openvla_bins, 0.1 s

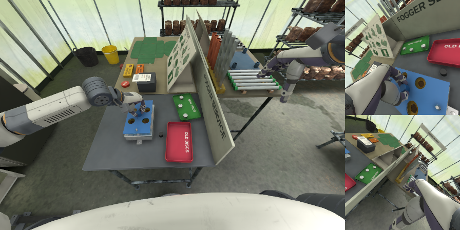R 307 -92 381, 0 61 79, -10 -78 61, 96, tips 15 -12 123, 21 106 124, 4 106 125, -13 107 122, -28 104 102. L -163 -13 592, 0 61 79, -61 63 -49, 16, tips 15 -30 124, 24 -59 125, 6 -62 125, -10 -41 65, -21 -40 59. Base. Head -6 52. Camera 555, 0 -61 -79

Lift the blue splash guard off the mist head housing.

128 128 128 128 128 128 255 128 128 128 128 128 128 128 128 128 128 128 128 128 128 128 128 126 125 128 128 128 1 128 128 128 128 129 128 128 128 128 128 128 128 128 128 128 128 128 128 128 128
